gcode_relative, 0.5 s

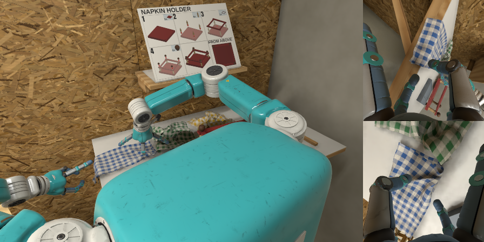R 527 -80 64, 36 -14 -92, -79 48 -38, 56, tips 0 -35 124, 96 0 108, 0 35 123, -96 0 109. L 535 190 34, 36 -80 -49, 86 9 50, 26, tips 0 20 123, 94 0 110, 0 -20 123, -92 0 112. Base. Camera -207 231 603, 72 -50 -49, -59 -81 -4

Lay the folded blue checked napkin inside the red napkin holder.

T1 G91 G1 X13.1 Y23.7 Z5.9 A7.9 B4.1 C-15.0 S56.3
T2 G91 G1 X0.0 Y0.0 Z0.0 A0.0 B0.0 C0.0 S25.9
